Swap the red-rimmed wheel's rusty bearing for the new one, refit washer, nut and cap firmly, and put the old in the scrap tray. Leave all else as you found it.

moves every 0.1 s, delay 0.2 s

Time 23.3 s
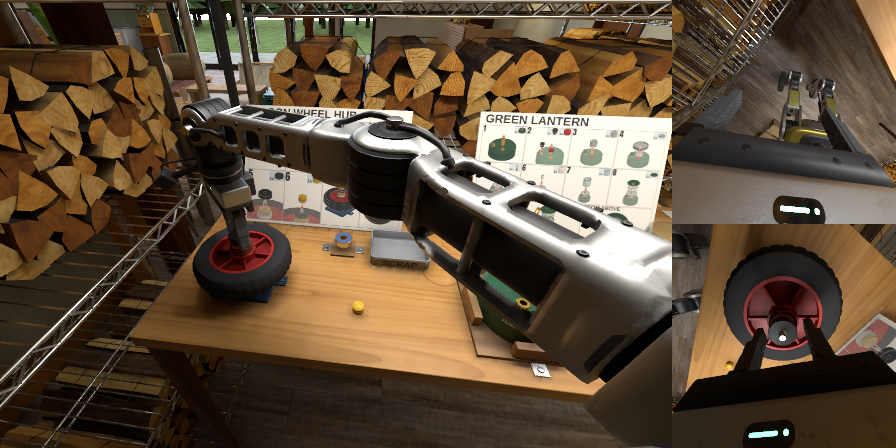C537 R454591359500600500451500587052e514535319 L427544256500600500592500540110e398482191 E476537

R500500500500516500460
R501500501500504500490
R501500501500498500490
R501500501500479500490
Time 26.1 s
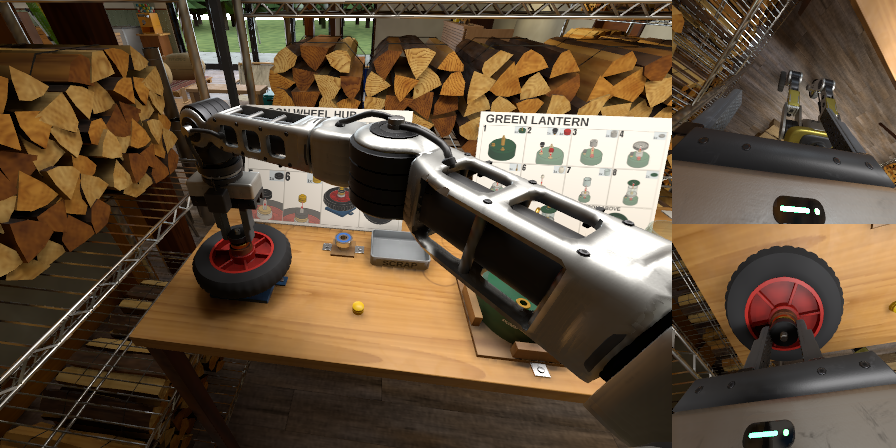C537 R454590359500600501599500511034e514535319 L427544256500600500592500540110e398482191 E476537

R500499500500483500500
hold
hold
R500499500500500500518
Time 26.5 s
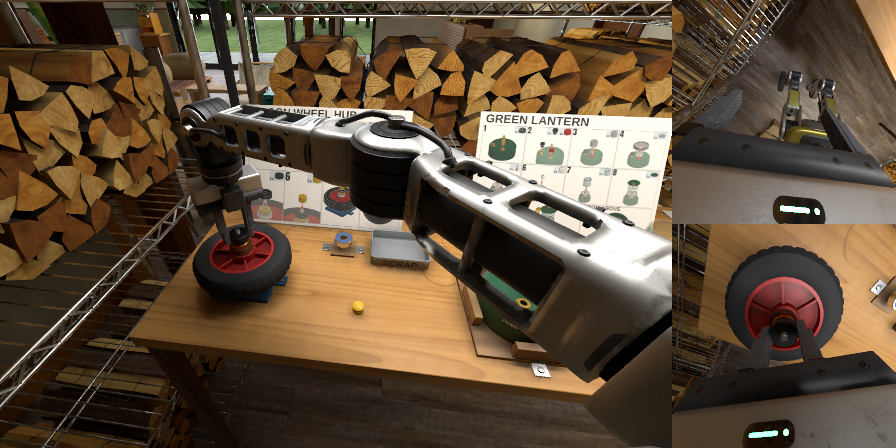C537 R454590359500600500583500556034e515535319 L427544256500600500592500540110e398482191 E476537

hold
hold
hold
R500500500500502500500
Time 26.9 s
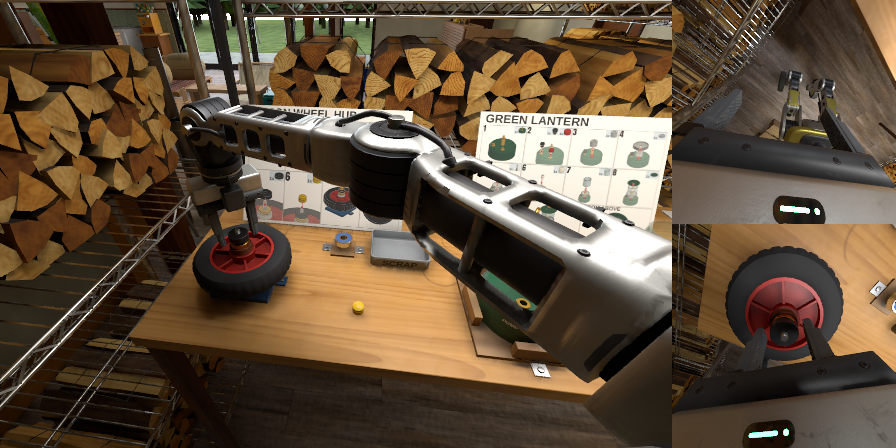C537 R454590359499600500583500556052e515535319 L427544256500600500592500540110e398482191 E476537

R500500500500520500500
R500500500500544500500
R500500500500557500500
R500500500499560500500
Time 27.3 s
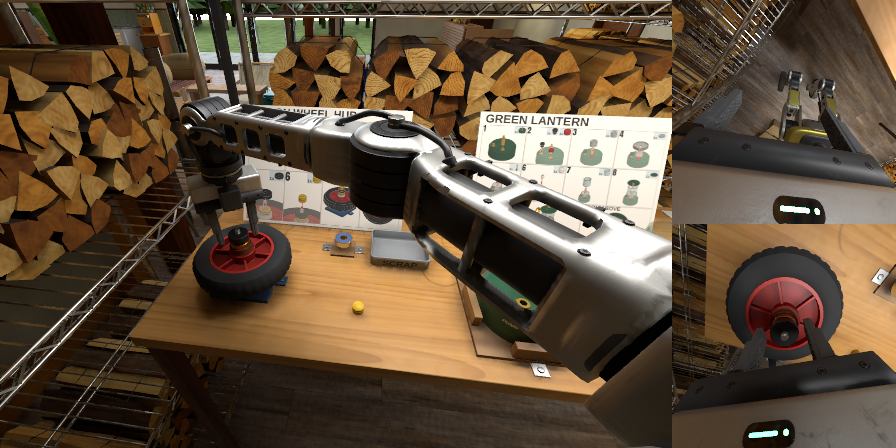C537 R454590359499600501593500537052e515535319 L427544256500600500592500540110e398482191 E476537

R500500500499560500500
R500501499500560500500
R500501500500560500500
R501500500500560500500
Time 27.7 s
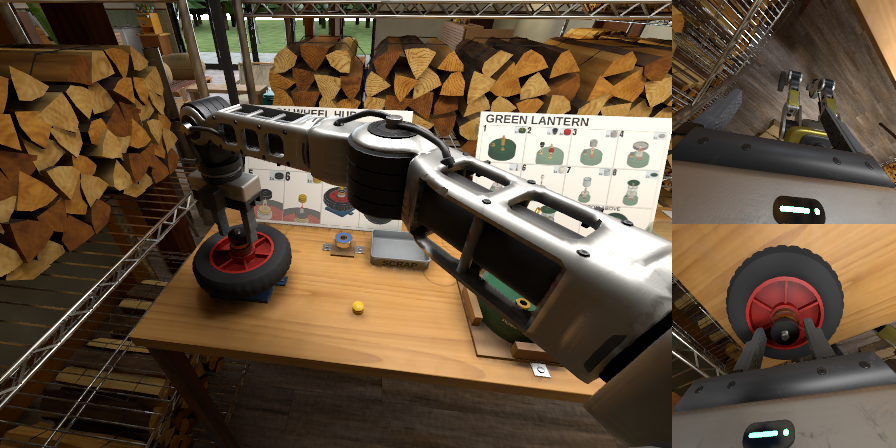C537 R454590359500600500588500452052e514534319 L427544256500600500592500540110e398482191 E476537

R500500500500561500500
R500500500500561500500
R500500500500560500500
R500500500500560500500
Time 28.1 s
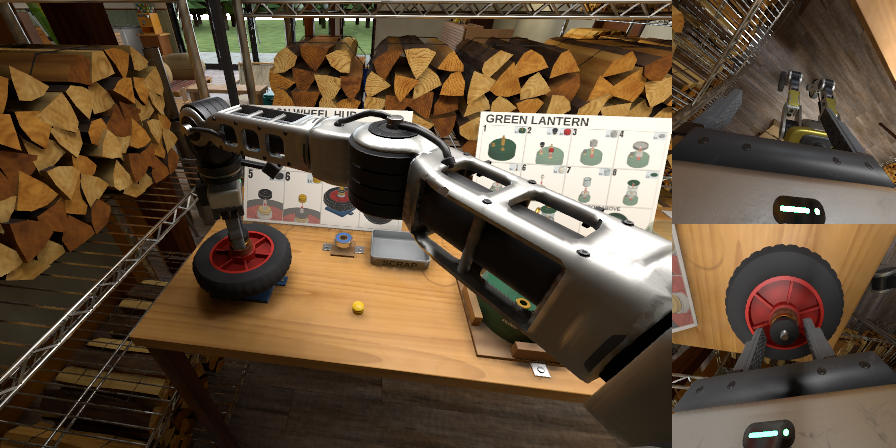C537 R454590359500600500507500400052e514535319 L427544256500600500592500540110e398482191 E476537

R500500500500560500500
R500500500500560500500
R500500500500560500500
R500500500500561500500
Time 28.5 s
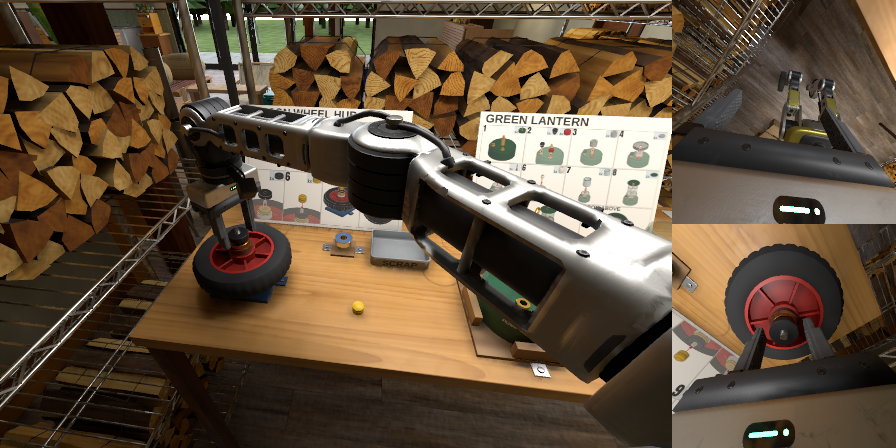C537 R454590359500600500435500424052e514535319 L427544256500600500592500540110e398482191 E476537

R500500500500561500500
R500500500500560500500
R500500500500560500500
R500500500500560500500
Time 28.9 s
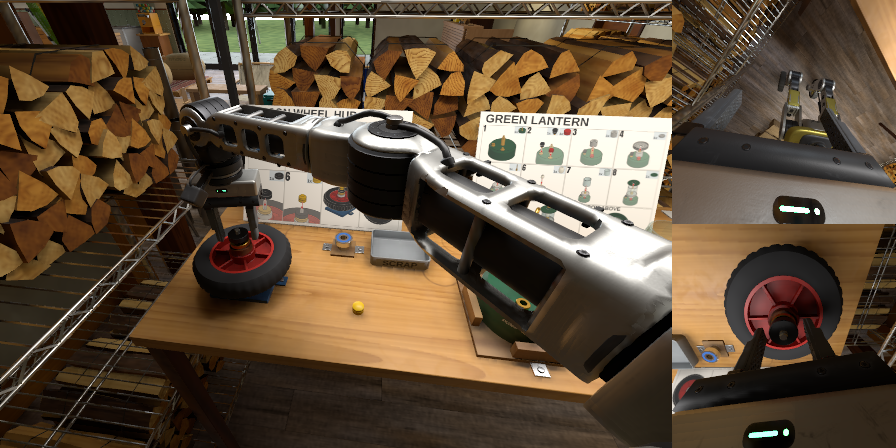C537 R454590359500600500400500503052e514535319 L427544256500600500592500540110e398482191 E476537

R500500500500560500500
R500500500500560500500
R500500500500560500500
R500500500500559500460
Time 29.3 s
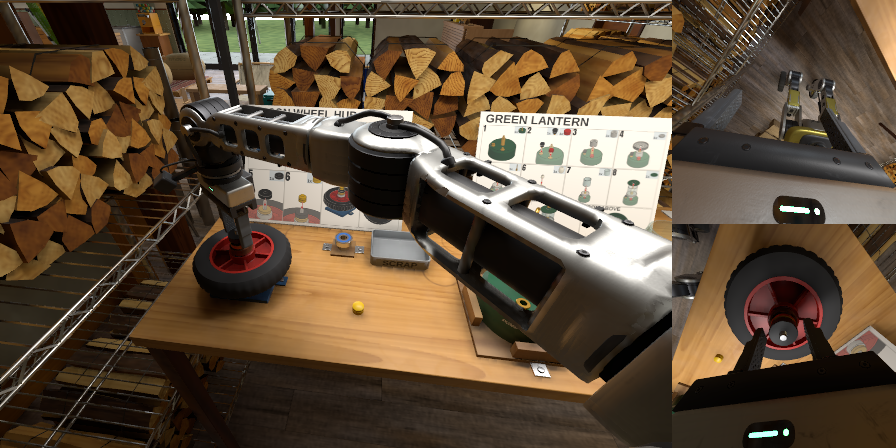C537 R454590359500600500439500580052e514535319 L427544256500600500592500540110e398482191 E476537

R500500500500541500460
R500500500500517500460
R500500501500503500490
R500500501500498500490
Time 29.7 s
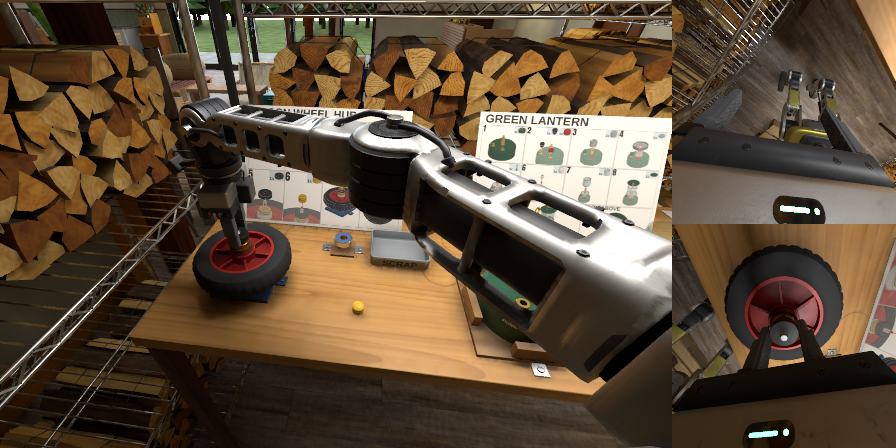C537 R454590359500600500505500600036e514534319 L427544256500600500592500540110e398482191 E476537

R500500501500480500490
R500500501500456500500
R500500501500442500500
R500500501500439500500
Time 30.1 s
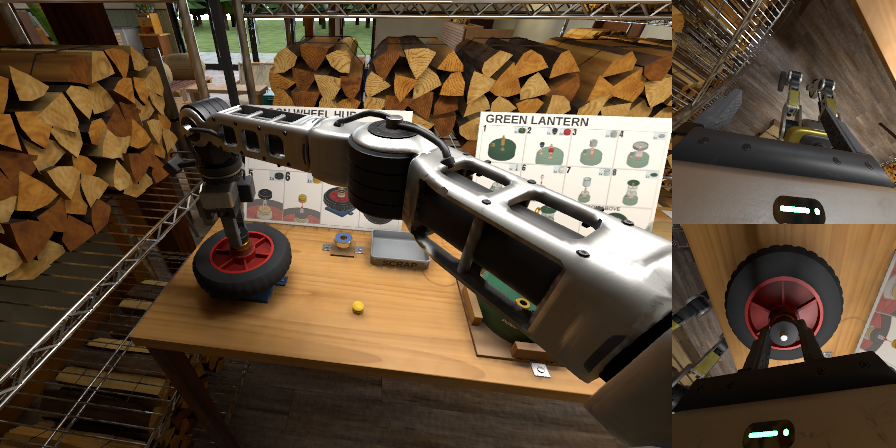C537 R454590359500600500485500599036e514535319 L427544256500600500592500540110e398482191 E476537

R500500501500439500500
R500500501500439500500
R500500501500439500500
R500500501500438500500
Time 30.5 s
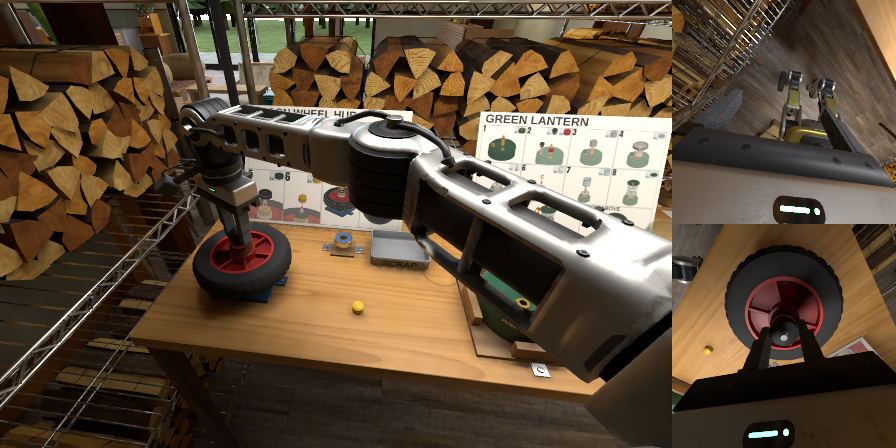C537 R454590359500600500414500552036e514535319 L427544256500600500592500540110e398482191 E476537

R500500501500438500500
R500500501500439500500
R500500501500439500500
R499500501500439500500
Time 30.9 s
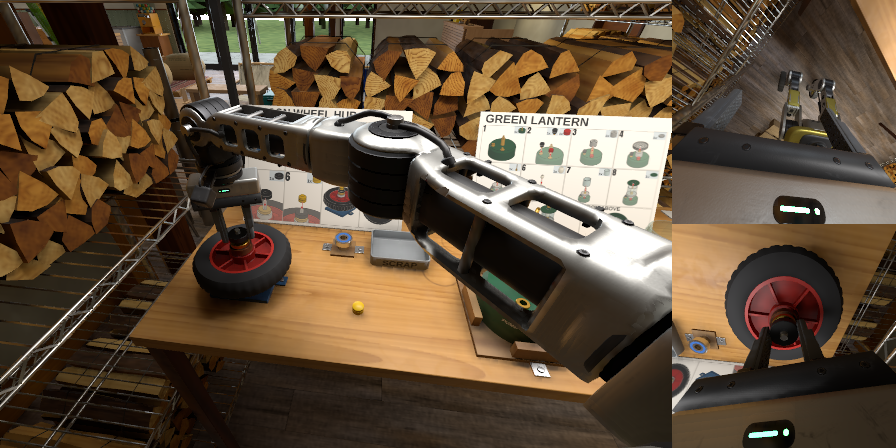C537 R454590359500600500406500466036e514535319 L427544256500600500592500540110e398482191 E476537

R499499501500438500500
R499499501500438500500
R499499501500439501500
R499499501500439501500
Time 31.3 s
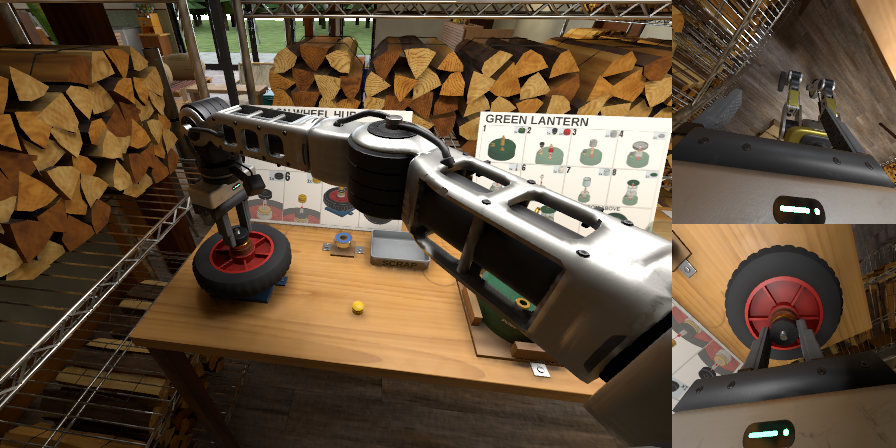C537 R454590359500600500478500402036e514535319 L427544256500600500592500540110e398482191 E476537

R499499501500438500500
R499499501500438500500
R499499501500439501500
R499499501500439500500
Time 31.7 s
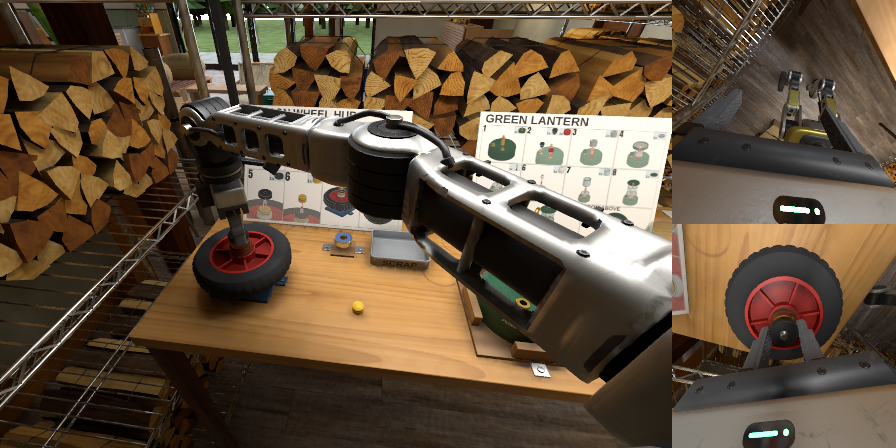C537 R454590359500600500553500415036e514534319 L427544256500600500592500540110e398482191 E476537

R499499501500438500500
R499499501500438501500
R500499501501439500500
R500499501501441500500
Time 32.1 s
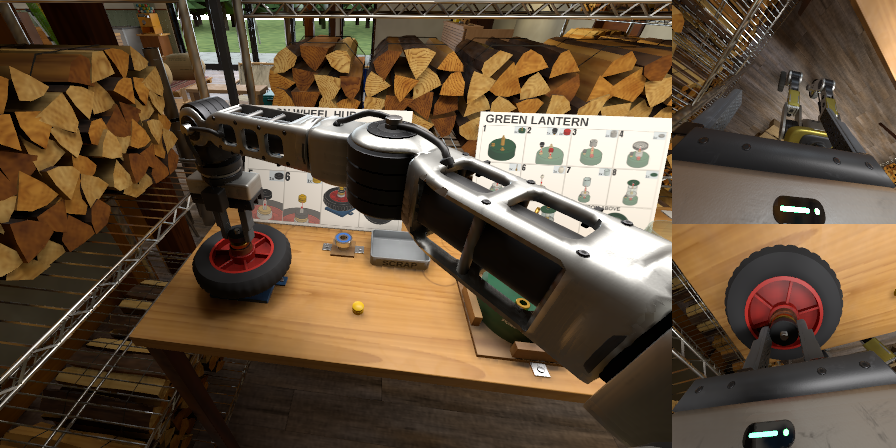C537 R454590359500600500599500488036e514535319 L427544256500600500592500540110e398482191 E476537

R500499501500459500500
R500499501500482500500
hold
hold
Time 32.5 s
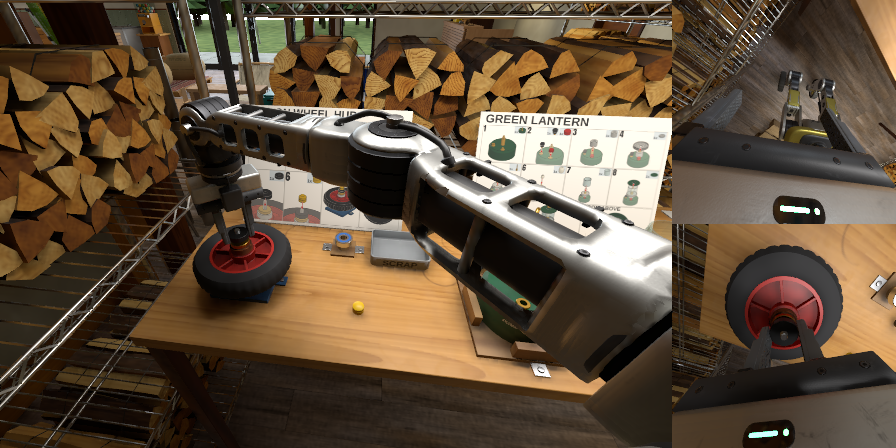C537 R454590359500600500584500555036e514534319 L427544256500600500592500540110e398482191 E476537

R500500500500500500500
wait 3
R500500500500500500516
hold
hold
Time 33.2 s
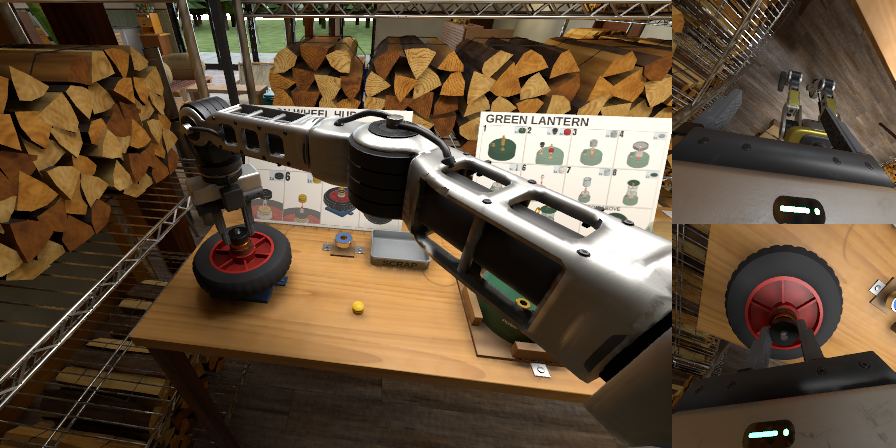C537 R454590359500600500583500555036e514534319 L427544256500600500592500540110e398482191 E476537

R500500500500516500500
R500499500500540500500
R500499500500556500500
R500500500500560500500
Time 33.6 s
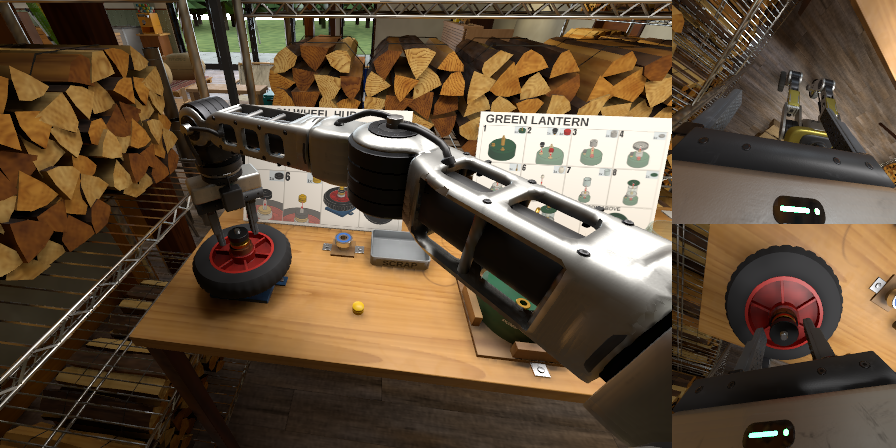C537 R454590359500600500588500548052e514534319 L427544256500600500592500540110e398482191 E476537

R500500500500560500500
R500500500500560500500
R500500500500560501500
R500500500500560501500
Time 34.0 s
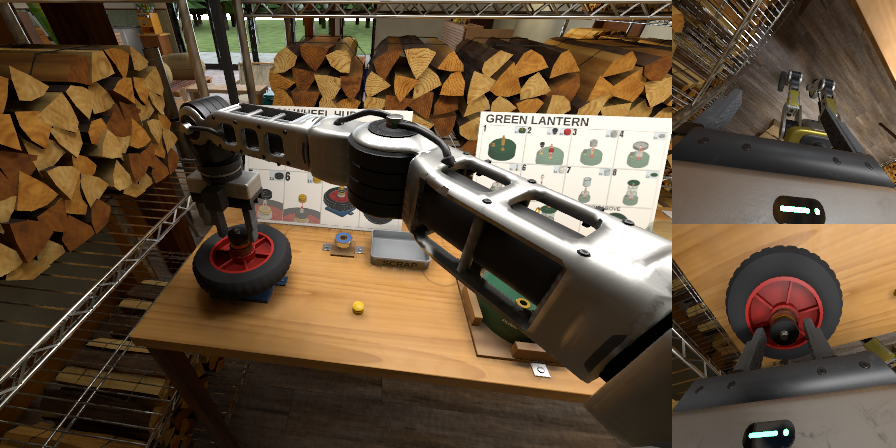C537 R454590359500600500594500466052e514534319 L427544256500600500592500540110e398482191 E476537

R500501500500560500500
R499501500500561500500
R500500500500561500500
R500500500500560500500
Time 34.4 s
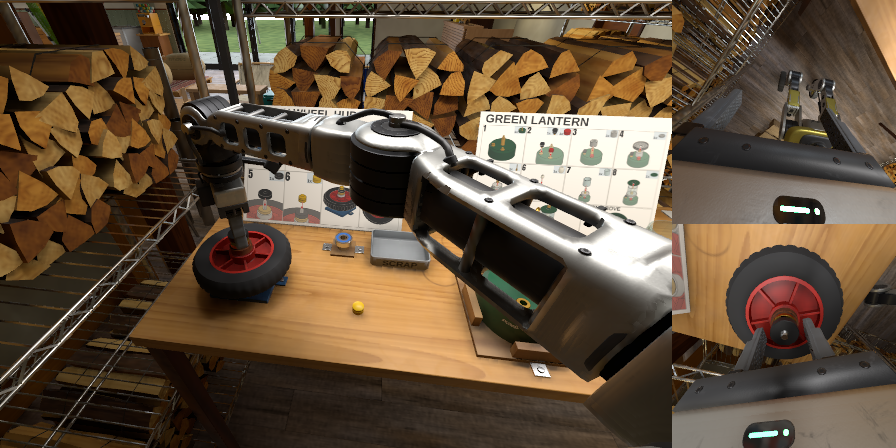C537 R454590359500600500533500406052e515534319 L427544256500600500592500540110e398482191 E476537

R500500500500560500500
R500500500500560500500
R500500500500560500500
R500500500500560500500
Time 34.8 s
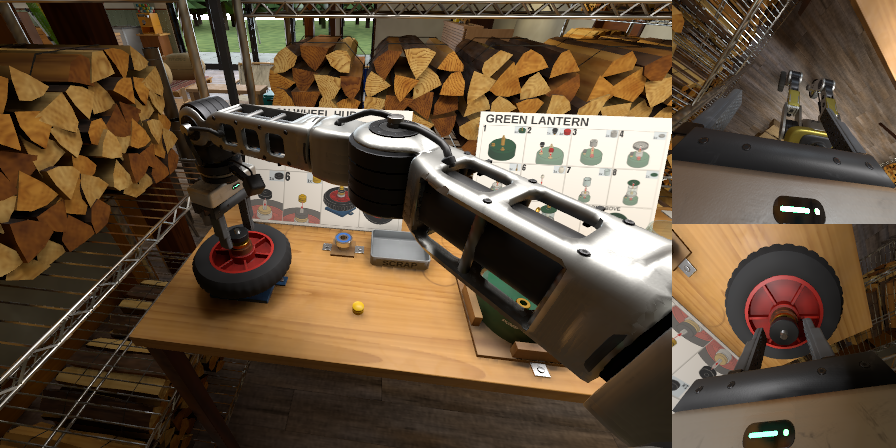C537 R454590359500600500447500415052e514534319 L427544256500600500592500540110e398482191 E476537

R500500500500560500500
R500500500500561500500
R500500500500561500500
R500500500500560500500
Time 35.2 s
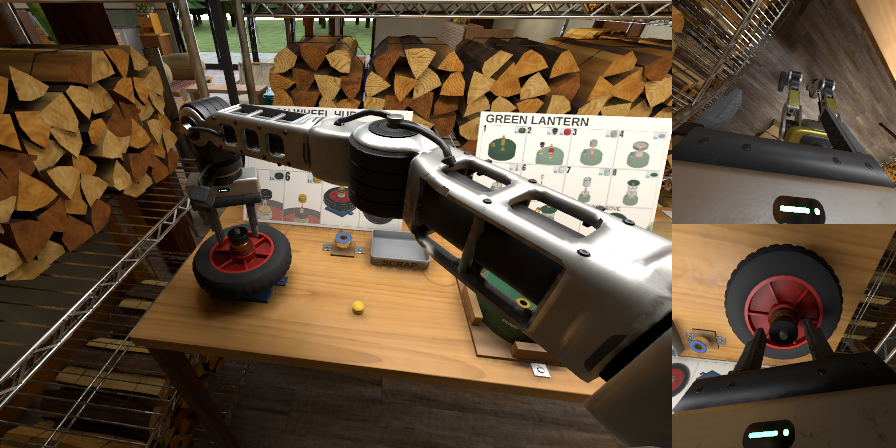C537 R454590359500600500400500499052e514534319 L427544256500600500592500540110e398482191 E476537

R500500500500560500500
R500500500500560500500
R500500500500560501500
R500500500500560501460
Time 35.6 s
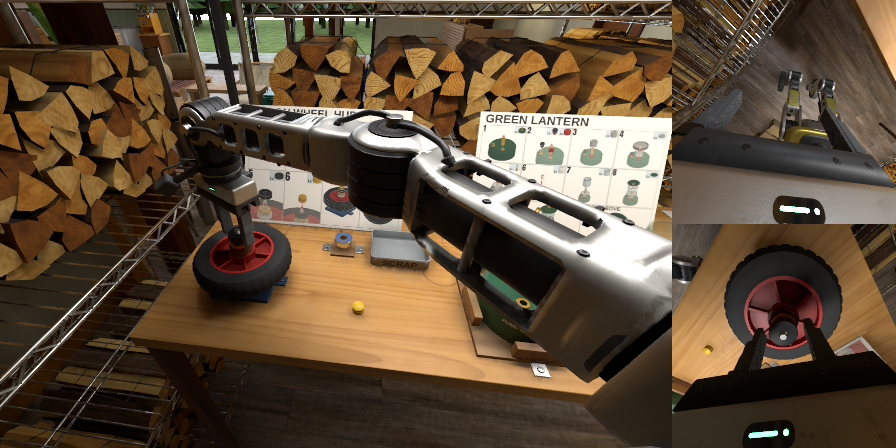C537 R454590359500600500428500570052e514534319 L427544256500600500592500540110e398482191 E476537

R500500500500545500460
R500500501500521500463
hold
hold
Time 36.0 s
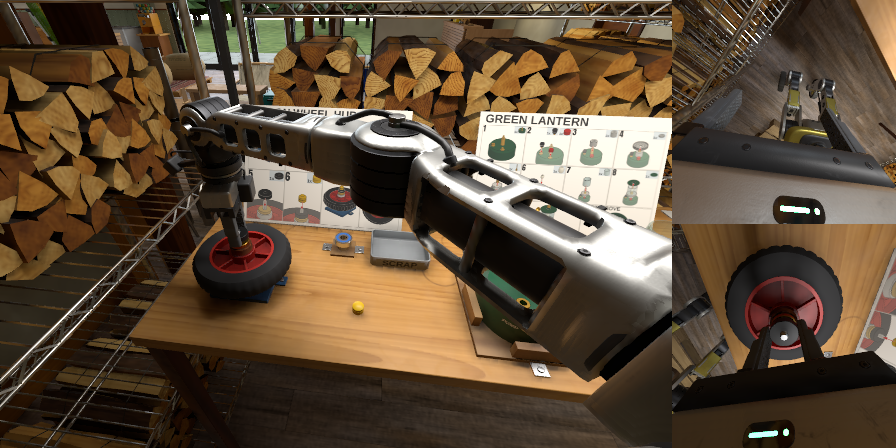C537 R454590359500600501501499600036e514534319 L427544256500600500592500540110e398482191 E476537

R500500501500485500500
R500500501500461500500
R500500501500444500500
R500500501500439500500
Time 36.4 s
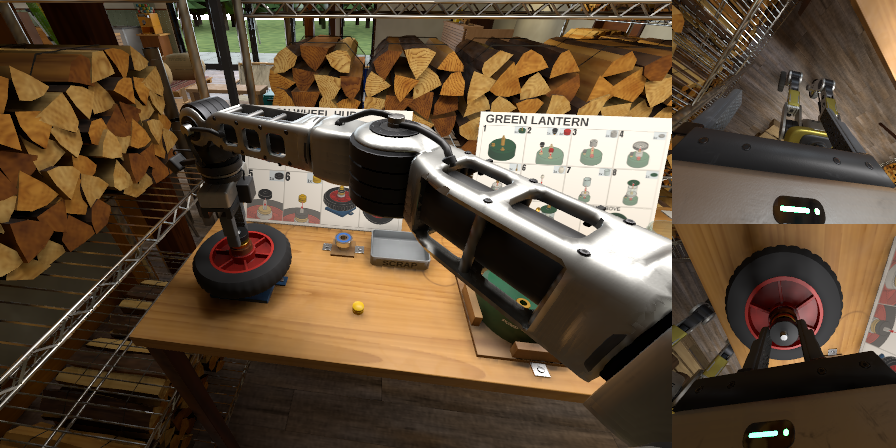C537 R454590359500600500490500599036e514534319 L427544256500600500592500540110e398482191 E476537

R500500501500439500500
R500500501500439500500
R500500501500439500500
R500500501501439500500
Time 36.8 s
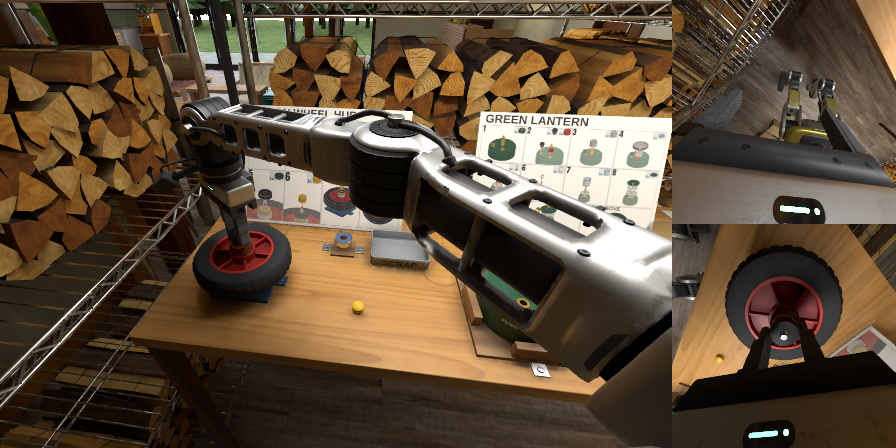C537 R454590359500600500424500565036e514534319 L427544256500600500592500540110e398482191 E476537

R500500501501439500500
R500500501500439500500
R499500501500439500500
R499499501501439500500
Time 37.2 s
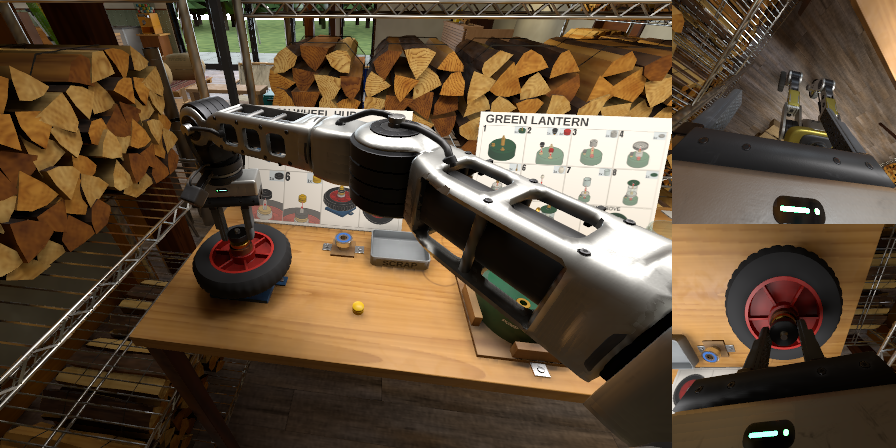C537 R454590359500600500405500470036e514534319 L427544256500600500592500540110e398482191 E476537

R499499501501440500500
R499499501501440500500
R499499501501439500500
R499499501500439500500
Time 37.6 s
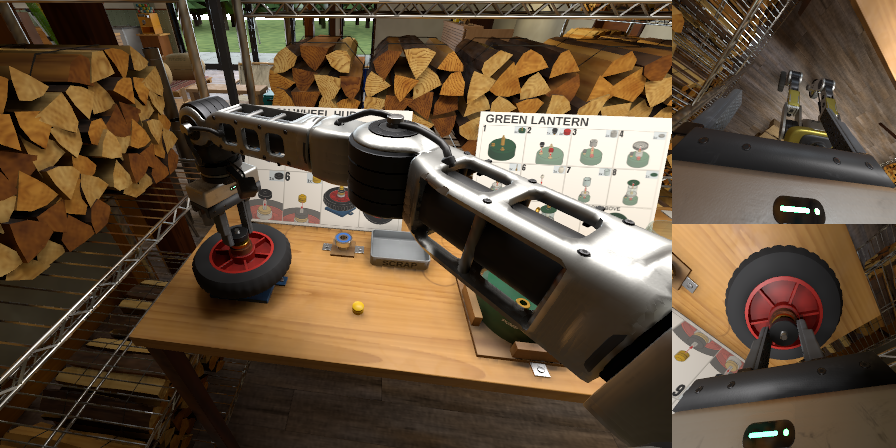C537 R454590359500600500463500407036e514534319 L427544256500600500592500540110e398482191 E476537

R499499501500440500500
R499499501501440501500
R499499501500439501500
R499499501500439500500
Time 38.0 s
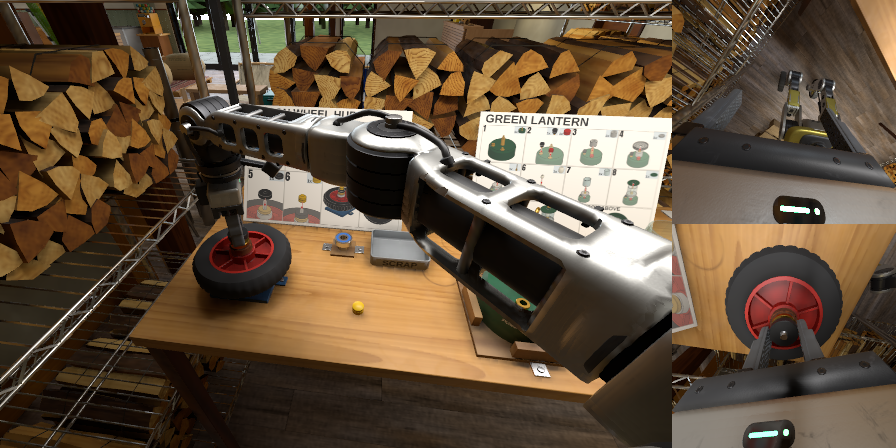C537 R454590359500600500549500413036e514534319 L427544256500600500592500540110e398482191 E476537

R499499501501440501500
R499499501500440501500
R500499501500440500500
R499499501501440501500
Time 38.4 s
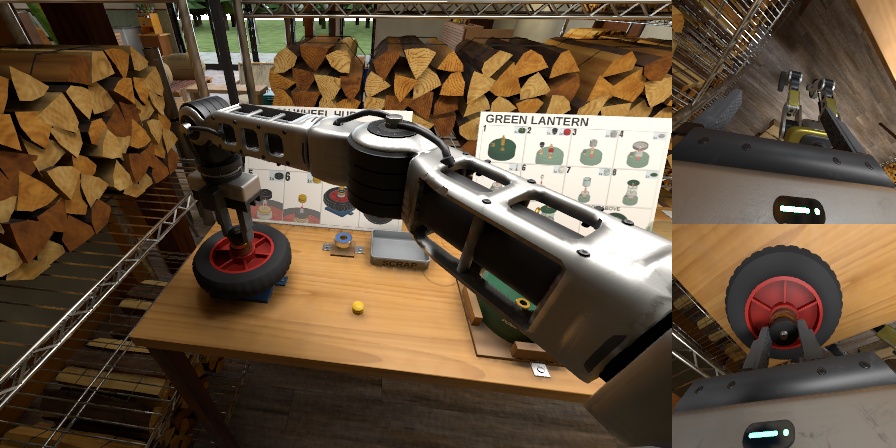C537 R454590359500600500599500483036e514534319 L427544256500600500592500540110e398482191 E476537

R500499501500455500500
R500499501500478500500
hold
hold
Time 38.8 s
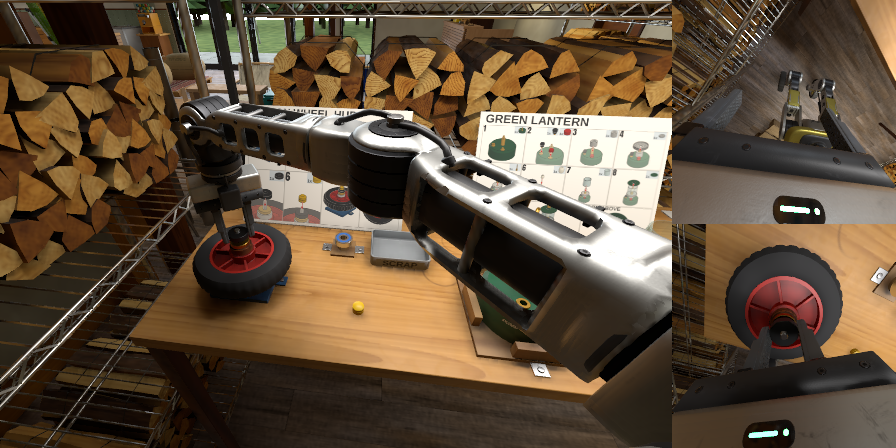C537 R454590359500600500585500553036e514534319 L427544256500600500592500540110e398482191 E476537

R500499501500501501516
hold
hold
hold
